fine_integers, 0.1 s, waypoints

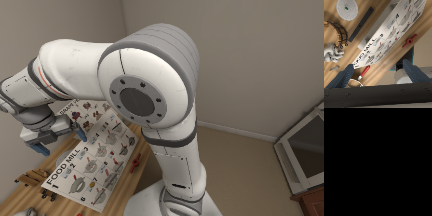R 367 315 362, 0 0 -100, 0 -100 0, 110. Base. Camera -2 112 765, 65 -34 -68, -46 -89 0
36661,31489,36160,-31414,3,29,11000,0,0,0

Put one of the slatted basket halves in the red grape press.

36808,31810,36003,-31417,-1,2,11000,-142,0,-1
